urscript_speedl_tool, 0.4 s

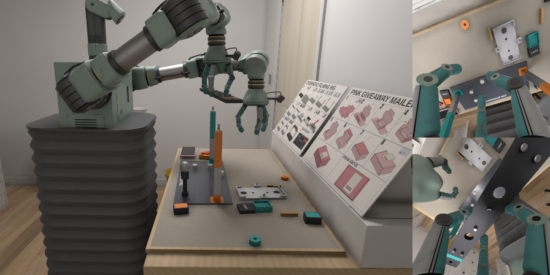R 42 97 1018, 5 100 1, -98 5 -21, 74, tips 0 -28 151, 42 33 146, -42 32 147. L 184 242 1052, 2 100 -7, 20 -7 -98, 61, tips 0 19 149, 43 -24 146, -42 -23 147. Base. Camera 455, 0 25 97, 100 -1 0

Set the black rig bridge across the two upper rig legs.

speedl(in_tool([-0.030, 0.004, 0.117, 0.02, 0.03, 0.30]), a=5) # right
rq_move(151) # right
set_thumb([0.000, 0.000, 0.000]) # right
set_index([0.000, 0.000, 0.000]) # right
set_middle([0.000, 0.000, 0.000]) # right
speedl(in_tool([0.000, -0.001, 0.000, 0.00, 0.00, 0.00]), a=5) # left
rq_move(146) # left
set_thumb([0.000, 0.000, 0.000]) # left
set_index([0.000, 0.000, 0.000]) # left
set_middle([0.000, 0.000, 0.000]) # left
set_base([0.000, 0.000, 0.000])
